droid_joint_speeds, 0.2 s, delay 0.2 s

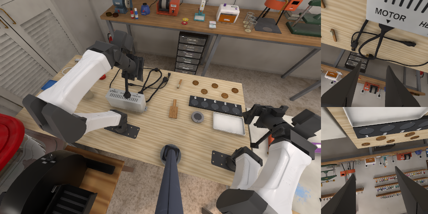R joints -31 -59 152 31 52 -24, 279 -326 128, 87 19 -45, -22 98 -2, 75. L joints 5 -33 120 57 89 10, 284 268 176, 58 -8 -81, -4 99 -12, 48. Camera -96 20 629, 49 15 -86, 30 -95 0

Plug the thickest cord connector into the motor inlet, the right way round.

[0.00, 0.00, 0.00, 0.00, 0.00, 0.00, 0.00, 0.00, 0.00, 0.00, 0.00, 0.00, 0.00, 0.36]
